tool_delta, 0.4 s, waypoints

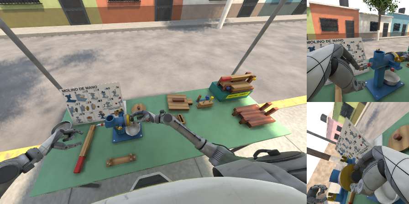R -130 591 363, -89 -6 -45, -45 26 86, 38, tips 14 24 134, 26 78 135, 7 78 135, -11 44 71. L -400 548 217, 63 72 30, 6 34 -94, 20, tips 14 -25 134, 17 -76 135, 7 -47 80, -10 -43 71. Base. Head -12 49. Camera 759, 0 75 66, 100 0 0

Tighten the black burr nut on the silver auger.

R500500501499475406501t500500500m500499500r500500500 L500500500500500500501t500500500i500500500m500500500r500500500 E500500
